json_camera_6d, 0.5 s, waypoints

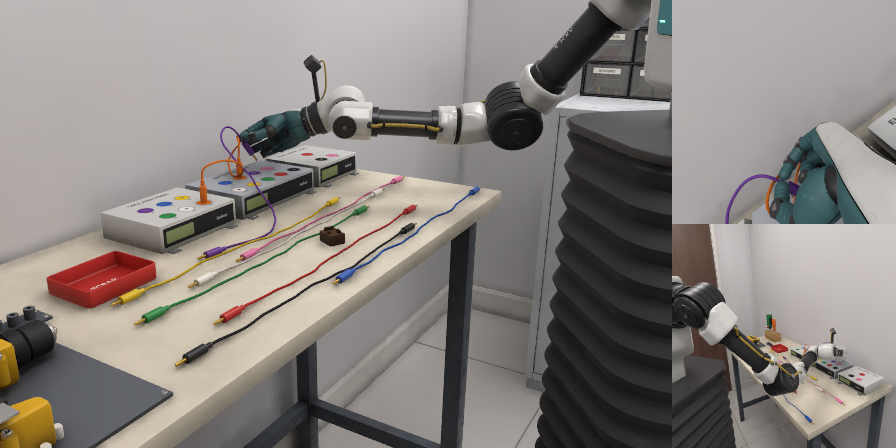R -191 -162 1307, -82 44 -37, -45 -9 89, 0, tips 18 34 107, 19 51 109, 7 45 64, -10 43 57, -21 41 52. Base. Camera 390, -1 -94 -33
{"arm": {"position": [-0.191, -0.162, 1.307], "rotation": [-0.357, -0.894, -0.270, -0.450, -0.089, 0.889], "gripper": 0.000, "thumb": [0.018, 0.034, 0.107], "index": [0.019, 0.051, 0.109], "middle": [0.007, 0.045, 0.064], "ring": [-0.010, 0.043, 0.057], "little": [-0.021, 0.041, 0.052]}, "base": [0.000, 0.000, 0.000]}

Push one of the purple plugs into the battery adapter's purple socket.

{"arm": {"position": [-0.186, -0.170, 1.305], "rotation": [-0.378, -0.878, -0.293, -0.461, -0.095, 0.882], "gripper": 0.000, "thumb": [0.018, 0.038, 0.105], "index": [0.020, 0.046, 0.106], "middle": [0.007, 0.045, 0.064], "ring": [-0.010, 0.043, 0.056], "little": [-0.021, 0.041, 0.052]}, "base": [0.000, 0.000, 0.000]}
